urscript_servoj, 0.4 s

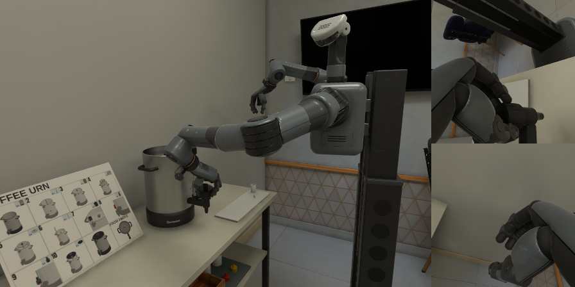R joints 113 128 -90 135 -97 83 -121, 401 -338 397, 1 -1 -100, 87 -50 1, 30, tips 16 23 124, 26 70 125, 6 70 125, -13 40 66. L joints 48 69 -53 99 123 -85 -131, 488 216 142, 18 -37 -91, 90 43 1, 30, tips 14 -15 124, 25 -61 124, 6 -63 124, -14 -43 56. Torso joints 671. Base. Camera 116 1163 539, 33 -92 -20, -94 -33 -3
servoj([1.9642, 2.2273, -1.5710, 2.3486, -1.6892, 1.4454, -2.1170]) # right
rq_move(174) # right
set_thumb([0.016, 0.023, 0.124]) # right
set_index([0.026, 0.070, 0.125]) # right
set_middle([0.006, 0.070, 0.125]) # right
set_ring([-0.013, 0.040, 0.066]) # right
servoj([0.8296, 1.2104, -0.9281, 1.7226, 2.1396, -1.4770, -2.2779]) # left
rq_move(175) # left
set_thumb([0.014, -0.015, 0.124]) # left
set_index([0.025, -0.061, 0.124]) # left
set_middle([0.006, -0.063, 0.124]) # left
set_ring([-0.014, -0.043, 0.056]) # left
set_torso([0.671])
set_base([0.000, 0.000, 0.0000])

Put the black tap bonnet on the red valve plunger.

servoj([1.9643, 2.2281, -1.5709, 2.3487, -1.6888, 1.4455, -2.1177]) # right
rq_move(173) # right
set_thumb([0.017, 0.023, 0.123]) # right
set_middle([0.006, 0.069, 0.125]) # right
servoj([0.8234, 1.2183, -0.9271, 1.7364, 2.1421, -1.4634, -2.2568]) # left
rq_move(164) # left
set_thumb([0.014, -0.013, 0.124]) # left
set_index([0.025, -0.063, 0.124]) # left
set_middle([0.006, -0.065, 0.124]) # left
set_ring([-0.013, -0.042, 0.056]) # left
set_base([0.000, 0.000, 0.0002])
